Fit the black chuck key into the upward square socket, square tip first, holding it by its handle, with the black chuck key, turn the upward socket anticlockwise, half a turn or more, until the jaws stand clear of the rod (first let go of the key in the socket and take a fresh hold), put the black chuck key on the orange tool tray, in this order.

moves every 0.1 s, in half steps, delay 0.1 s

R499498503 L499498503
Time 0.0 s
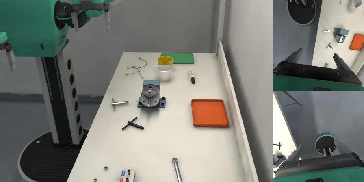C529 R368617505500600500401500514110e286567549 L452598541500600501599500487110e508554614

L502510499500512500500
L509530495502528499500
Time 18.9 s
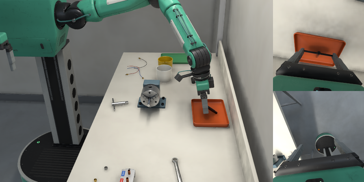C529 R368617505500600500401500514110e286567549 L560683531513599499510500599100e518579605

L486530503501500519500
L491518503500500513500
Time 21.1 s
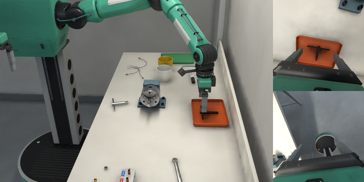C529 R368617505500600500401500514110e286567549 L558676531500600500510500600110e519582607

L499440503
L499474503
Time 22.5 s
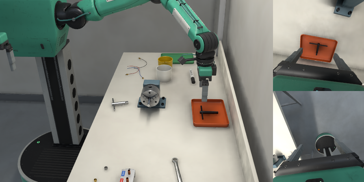C529 R368617505500600500401500514110e286567549 L558667532500600500510500599110e517574608

done
